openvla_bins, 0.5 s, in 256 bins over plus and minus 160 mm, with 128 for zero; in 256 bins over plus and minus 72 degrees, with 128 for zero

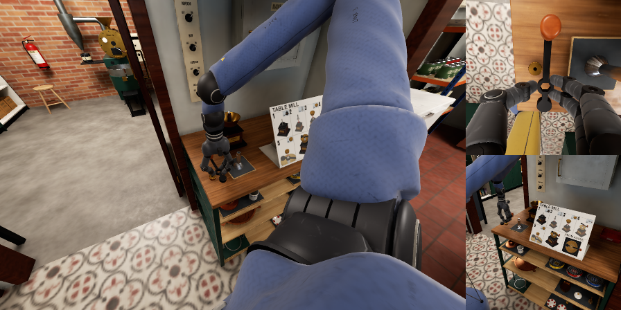R -67 69 710, 0 76 65, 90 -29 34, 21, tips 0 -22 175, 15 21 177, -15 21 177. Base. Head -46 40. Camera 576, 0 -76 -65

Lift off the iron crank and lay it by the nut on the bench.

105 135 145 128 128 127 10 128 128 128 128 128 128 128 128 128 128 128 128 128 128
